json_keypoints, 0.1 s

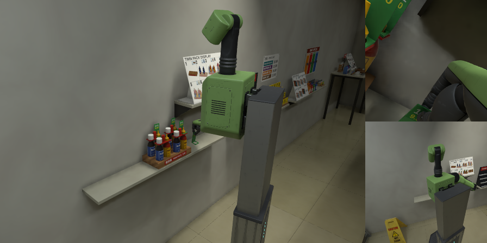R 433 -583 106, 30 -19 -93, 85 -39 35, 0, tips 15 38 124, 17 50 125, 6 44 64, -10 42 57. Base. Camera -258 984 844, 42 -83 -36, -89 -45 2
{"arm": {"points": [397.2, -560.2, 217.7, 424.7, -579.1, 102.0, 441.7, -586.9, 109.0], "thumb": [15.1, 38.3, 123.6], "index": [16.8, 50.4, 124.9], "middle": [6.5, 44.2, 63.7], "ring": [-10.0, 42.0, 56.5]}, "base": [0.0, 0.0, 0.000]}

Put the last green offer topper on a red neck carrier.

{"arm": {"points": [383.6, -525.5, 235.2, 400.1, -542.4, 117.1, 417.2, -551.7, 122.6], "thumb": [16.1, 49.0, 119.8], "index": [18.2, 41.5, 121.4], "middle": [6.5, 44.3, 63.3], "ring": [-9.9, 41.4, 56.9]}}
